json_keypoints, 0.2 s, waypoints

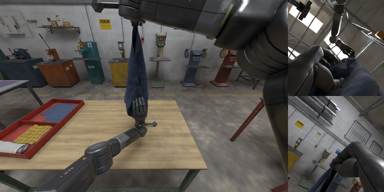R 623 37 1536, 82 0 -57, 57 0 82, 0, tips 11 50 122, 22 48 125, 2 54 128, -13 47 122, -28 49 109. L 553 15 1168, 63 14 76, 75 16 -64, 42, tips 15 -18 124, 21 -75 125, 4 -75 125, -12 -76 122, -28 -78 109. Base. Camera 84 -1 1496, 84 -1 -54, -1 -100 0
{"right": {"points": [524.6, 36.4, 1605.2, 617.1, 36.8, 1528.1, 628.6, 36.9, 1544.5], "thumb": [10.8, 49.6, 122.0], "index": [22.1, 48.0, 124.9], "middle": [2.0, 54.2, 128.2], "ring": [-12.9, 47.2, 121.7], "little": [-27.6, 49.0, 109.4]}, "left": {"points": [477.2, -1.7, 1076.3, 575.8, 19.7, 1148.2, 529.7, 10.1, 1187.9], "thumb": [15.0, -18.4, 124.1], "index": [21.0, -75.3, 125.4], "middle": [4.3, -74.9, 125.3], "ring": [-12.3, -75.6, 121.7], "little": [-27.8, -77.8, 109.1]}, "base": [0.0, 0.0, 0.000]}

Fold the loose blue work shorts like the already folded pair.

{"right": {"points": [524.1, 36.8, 1605.7, 616.7, 37.1, 1528.7, 628.1, 37.1, 1545.1], "thumb": [20.9, 84.0, 99.8], "index": [18.2, 25.2, 112.9], "middle": [5.2, 35.5, 118.2], "ring": [-12.8, 48.0, 121.7], "little": [-27.6, 48.9, 109.4]}, "left": {"points": [476.9, -1.4, 1076.2, 575.7, 19.9, 1148.0, 529.3, 10.3, 1187.9], "thumb": [15.1, -18.3, 124.1], "index": [21.0, -75.6, 125.4], "middle": [4.3, -75.3, 125.3], "ring": [-12.3, -75.2, 121.6], "little": [-27.7, -78.1, 109.1]}, "base": [0.0, 0.1, 0.000]}
